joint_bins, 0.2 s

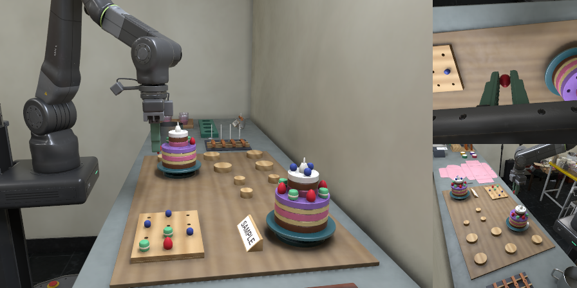R joints 35 29 89 0 62 -33, 400 -319 142, 0 0 -100, 3 100 0, 16. Torso joints 449. Base. Camera 423 -1140 357, 15 96 -25, 99 -16 0

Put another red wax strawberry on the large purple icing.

110 115 140 128 128 146 23 128 128 128 128
